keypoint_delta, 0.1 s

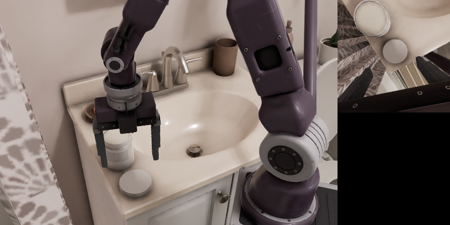R -80 508 530, 1 100 1, 98 -1 20, 97. Camera 620, 0 60 80, 100 0 0

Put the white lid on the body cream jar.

R498505498498499495496501503
